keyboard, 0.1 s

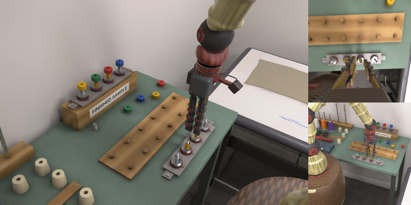R 163 548 633, 0 100 0, 54 0 84, 26. Camera 623, 4 60 80, 100 -7 0

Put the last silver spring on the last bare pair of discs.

> a19 r3 w1 q1
